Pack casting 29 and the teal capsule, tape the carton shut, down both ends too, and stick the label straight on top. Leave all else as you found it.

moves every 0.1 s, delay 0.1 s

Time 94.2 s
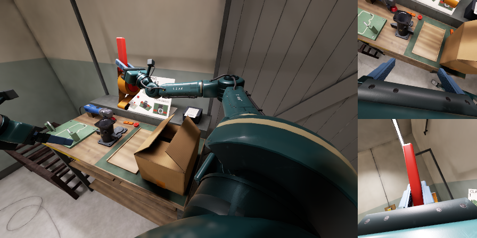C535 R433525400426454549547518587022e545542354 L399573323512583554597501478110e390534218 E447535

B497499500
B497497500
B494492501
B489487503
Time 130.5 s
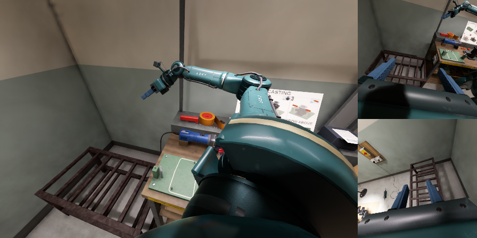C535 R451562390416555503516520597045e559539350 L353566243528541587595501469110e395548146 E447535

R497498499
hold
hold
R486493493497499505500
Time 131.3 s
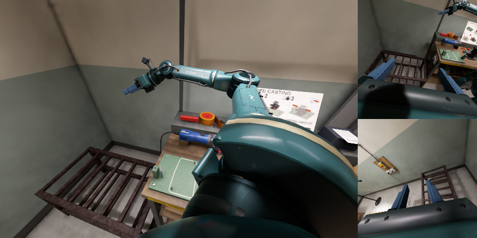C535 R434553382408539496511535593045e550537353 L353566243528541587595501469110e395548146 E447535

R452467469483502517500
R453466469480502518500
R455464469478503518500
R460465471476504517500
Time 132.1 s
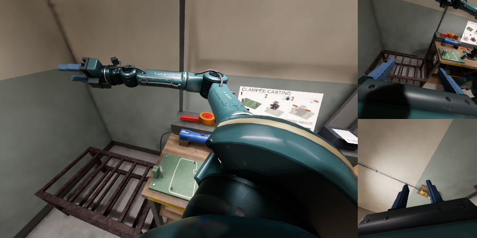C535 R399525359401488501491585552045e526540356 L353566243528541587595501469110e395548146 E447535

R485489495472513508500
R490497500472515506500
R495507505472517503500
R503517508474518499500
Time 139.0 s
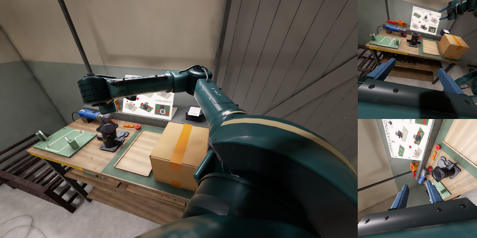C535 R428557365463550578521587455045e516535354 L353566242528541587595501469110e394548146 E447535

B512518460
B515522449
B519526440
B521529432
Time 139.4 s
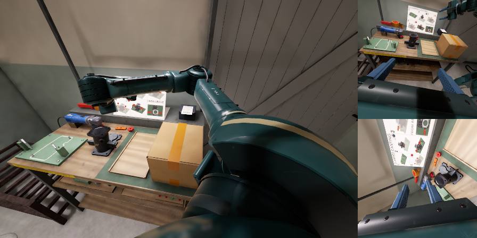C535 R428557365463550578521587455045e517535353 L353566243528541587595501469110e391548148 E447535

B524531426
B525532423
B525533421
B525532422
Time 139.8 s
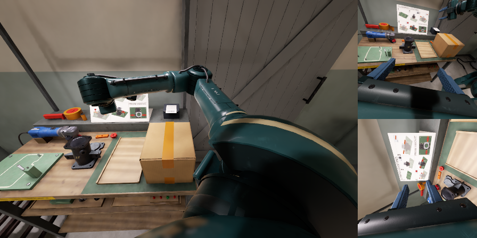C535 R428557365463550578521587455045e516535354 L353566243528541587595501469110e395548146 E447535

B524531425
B522529431
B519526438
B517523445
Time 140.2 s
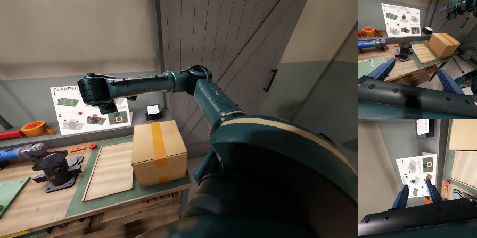C535 R428557365463550578521587455045e517535353 L353566243528541587595501469110e392548148 E447535

B514519456
B510514468
B506509480
hold
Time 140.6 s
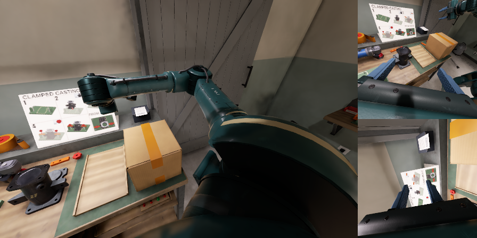C535 R428557365463550578522587455045e516535354 L353566243528541587595501469110e395548146 E447535

hold
R501501502500500500537 B500500500
R505508513
R510515527
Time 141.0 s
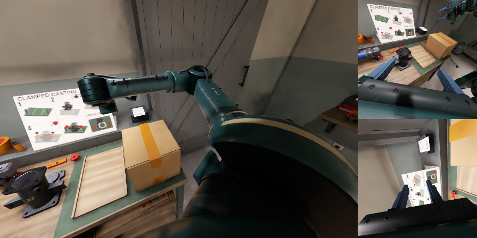C535 R428557366463550578521587455053e517535354 L353566243528541587595501469110e395548146 E447535

R515521538
R517524543
R518526545
R517527544
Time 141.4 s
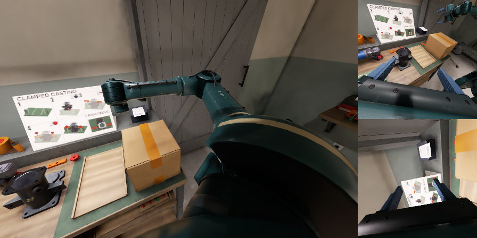C535 R434567382463550578521587455082e529541356 L353566242528541587595501469110e395548146 E447535

R515528544e519509500
R512530543e512507500
R507534541
R501536537
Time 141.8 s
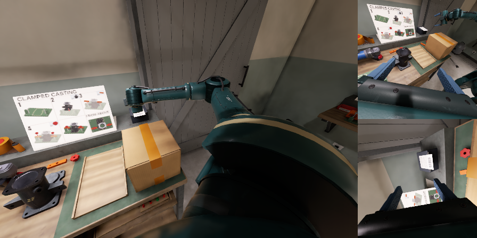C535 R440579401463550579521587455082e535545356 L353566243528541587595501469110e395548146 E447535

R496534530500500500500
R494530524
R493525517
R494520512
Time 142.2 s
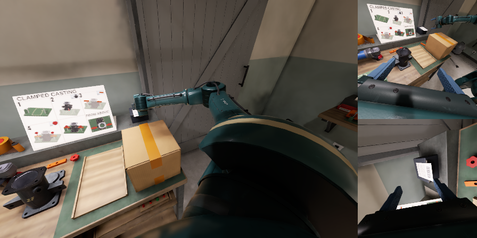C535 R439592413463550579521587455082e530550355 L353566243528541587595501469110e395548146 E447535

R496511506
R499504502
hold
hold
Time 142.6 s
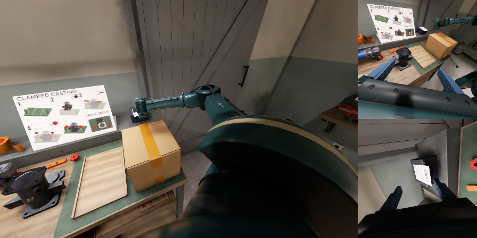C535 R438597416463550579521587455082e529551355 L353566243528541587595501469110e395548146 E447535

hold
R494510506500501500500
R489519512
R487522515
R490518515
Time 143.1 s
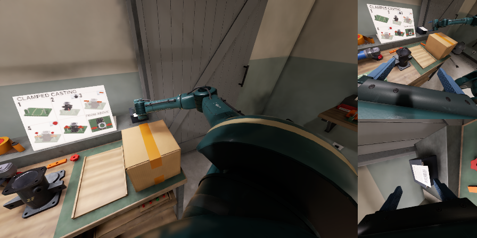C535 R435601418464550579521587455082e525553355 L353566243528541587595501469110e395548146 E447535

R493513512e483504498
R495509511
R495507510
R496508509
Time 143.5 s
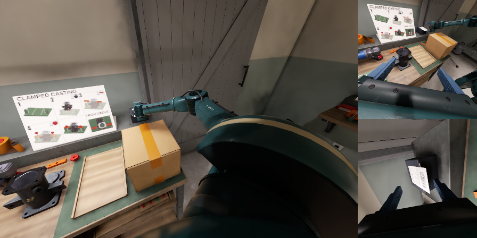C535 R432607425464550579521587455082e517556354 L353566243528541587595501469110e395548146 E447535

R497504505
hold
hold
R500500500500500500460
R500500500500501500460
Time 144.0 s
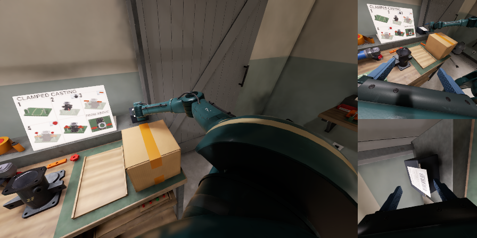C535 R431608426464550579521587455082e515557353 L353566243528541587595501469110e395548146 E447535

R500500500500500500460
R500500500500500500460
R501500500500500500460
R500500500500500500460
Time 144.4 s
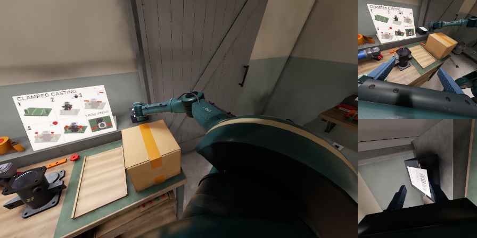C535 R431608426464550579521587455049e515557353 L353566243528541587595501469110e395548146 E447535

R500500500500500500460
R500500500500500500464
hold
hold
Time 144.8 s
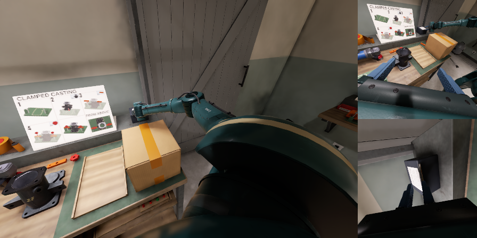C535 R431608426464550579521587455013e515557353 L353566243528541587595501469110e395548146 E447535

hold
hold
hold
hold
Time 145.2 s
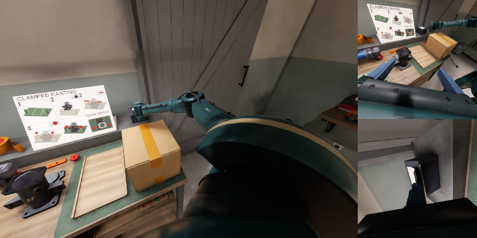C535 R431608426464550579521587455000e515557353 L353566243528541587595501469110e395548146 E447535

hold
R500494498 L501500505499498500460
R502487495 L502500511498497500460
R504476491 L504500516497496500460
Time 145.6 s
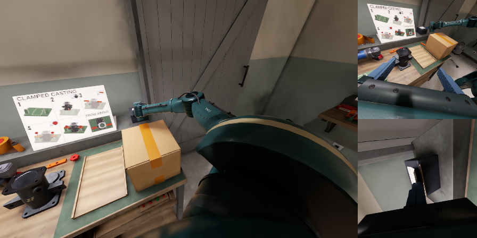C535 R431608426464550579521587455000e515557353 L353566243527542587595500470105e395548146 E447535

R506467489 L504500518496495500460
R507458484 L504500519495494501460
R508451479 L504500521495493501460
R505451471500499500500e522479502 L505501523495493500460
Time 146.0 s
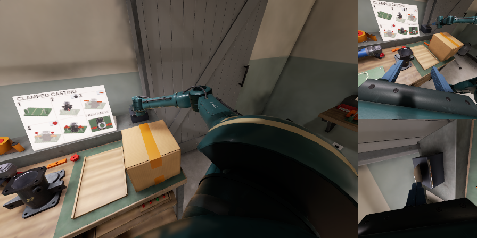C535 R434592420464550579521587455000e525549355 L355566252520548586597499478064e394547148 E447535

R500457463501497501500e515482502 L505501523495493500460
R489471455503495502500e508489501 L504500523495493500460
R481486449504493503500e498497501 L504501522495493500460
R475494446504492504500e491501500 L504500522495492500467
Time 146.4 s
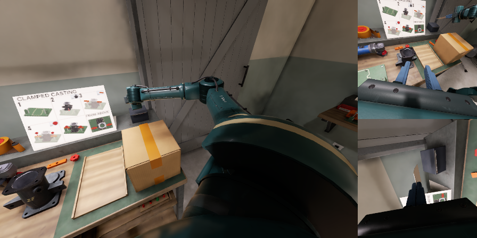C535 R432576403459547578521589459000e529544356 L357567262511554583599498488028e391545153 E447535

R474499446504491504500e486502500 L505501522495493500500
R473500446504491504500 L505500523495493501500
R473500445504491504500 L505500523495493501500
R473500445503491504500 L505501522495493500500
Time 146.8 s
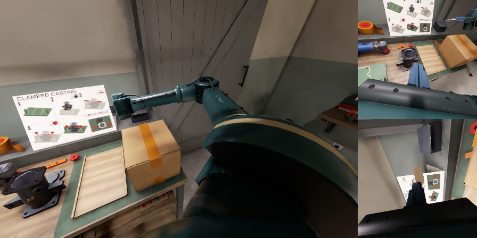C535 R422575383448540575521592466000e524544356 L359567270504560580600498497000e389542158 E447535

R474500446504491504500 L505501522495493500500e494486520
R474499446504491504500 L505500522495493500500
R474500445504491504500e468505492 L505500521495493500500
R474500445504491504500e466504490 L504501519495493500500
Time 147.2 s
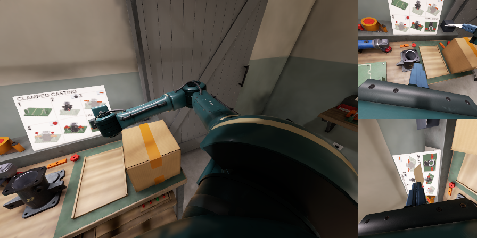C535 R411576359436532570520595474000e513548354 L361567280496566575600498508000e386537166 E447535

R474500445504491503500e465504488 L504500518496494500500
R474499445504491503500e464507485 L504501517496495500500
R474499445504491504500e463506482 L503500517496495500500
R474499445504491504500 L503500515496495500500
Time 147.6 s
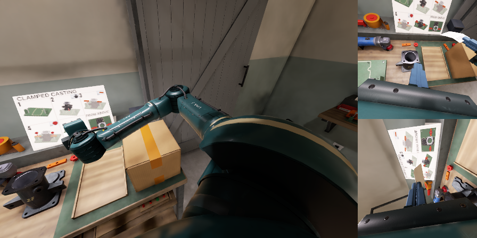C535 R398575333425524561517597483000e494550347 L363568288489571569598499517000e385532177 E447535

R475499447504491504500 L503500513497496501500
R478499452503492503500 L503500511498496501500
R481500458503493503500e474502480 L503500510498496500500
R485499467503494503500e480501483 L502500508498497500500
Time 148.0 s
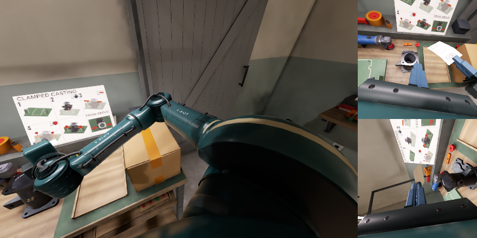C535 R388575312417517553514599490000e481553337 L365568294484574565597500524000e385530184 E447535

R489499475502495502500 L501500507498498500500
R494500486 L501500505
hold
hold
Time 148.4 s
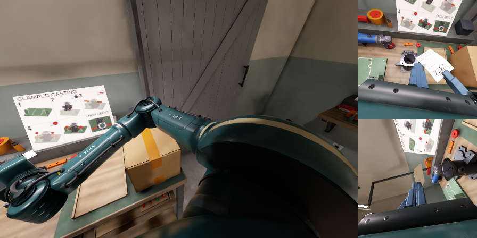C535 R384575303414514549512599493000e477554334 L365568296482576563597501526000e385529186 E447535

hold
B499499497
B497498488
B493495475
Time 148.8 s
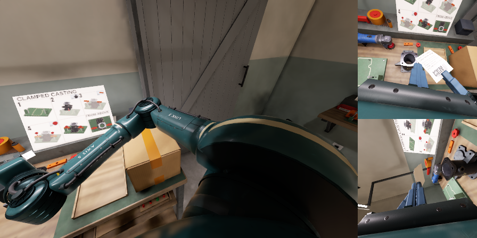C535 R384575303414514549512599493000e477554334 L365568296482576563597501526000e385529186 E447535

B489492463
B485490451
B482489441
B480487433
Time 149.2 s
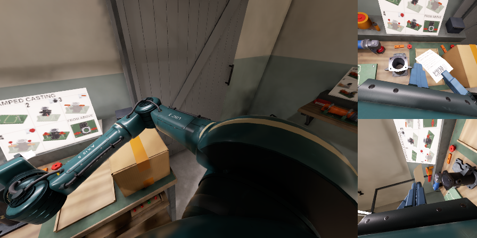C535 R384575303414514549512599493000e481554334 L365568296483576563597501526000e385529189 E447535

B478486426
B477486424
B476486423
B477486424
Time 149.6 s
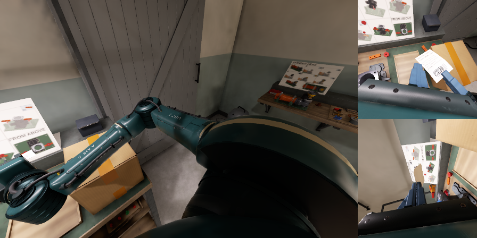C535 R384575303414514549512599493000e477554334 L365568296483576563597501526000e385529186 E447535

B478486428
B480487434
B483489441
B486491451
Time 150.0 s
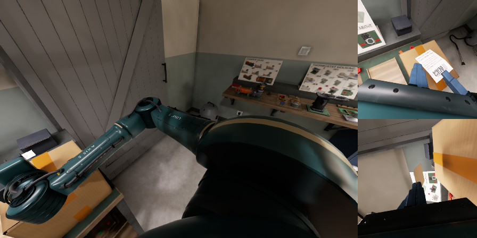C535 R384575303414514549512599493000e480554334 L365568296482576563597501526000e385529188 E447535

B489493462
L499500499 B493495476
B497498489
hold
